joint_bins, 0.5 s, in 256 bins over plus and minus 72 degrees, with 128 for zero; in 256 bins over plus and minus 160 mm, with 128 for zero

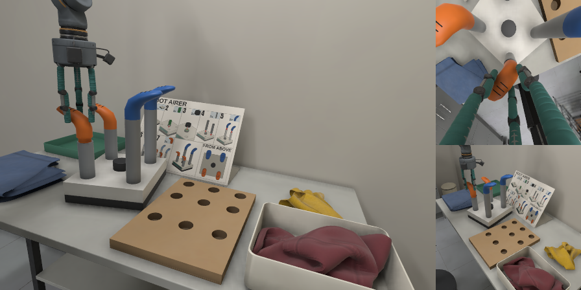R joints 29 -43 24 116 -12 47 167, 511 -1 252, -1 0 -100, 24 -97 0, 50. Torso joints 900. Base. Camera -56 -584 430, 91 28 -30, 32 -94 8

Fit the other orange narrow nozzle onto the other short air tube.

128 128 131 130 130 122 130 81 128 128 128 128
